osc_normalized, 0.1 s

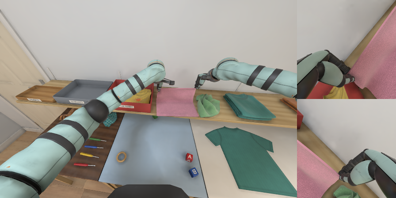R 587 -294 457, 9 13 -99, 100 -1 9, 0, tips 12 36 104, 18 41 105, 4 35 103. L 588 -68 440, 8 -1 -100, -97 21 -8, 0, tips 13 -33 104, 18 -41 105, 3 -38 105. Base. Head 0 40. Camera 84 -2 793, 76 0 -65, 0 -100 0

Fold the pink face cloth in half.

[-0.032, 0.000, -0.019, -0.007, -0.058, -0.009, 1.00, 0.000, 0.000, 0.000, 0.000, 0.000, 0.000, 0.000, 0.000, 0.000, -0.030, 0.003, -0.017, -0.007, -0.055, -0.004, 1.00, 0.000, 0.000, 0.000, 0.000, 0.000, 0.000, 0.000, 0.000, 0.000, 0.000, 0.000, 0.000, 0.000, 0.000]
